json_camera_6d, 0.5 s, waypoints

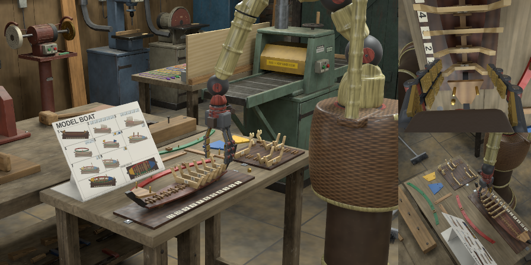R 72 91 2227, 1 96 29, -77 -18 61, 85. Camera 828, 0 -96 -29
{"arm": {"position": [0.072, 0.091, 2.227], "rotation": [-0.633, 0.232, -0.738, -0.774, -0.181, 0.607], "gripper": 0.085}}

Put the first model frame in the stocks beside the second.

{"arm": {"position": [0.071, 0.096, 2.228], "rotation": [-0.634, 0.231, -0.738, -0.773, -0.182, 0.608], "gripper": 0.076}}
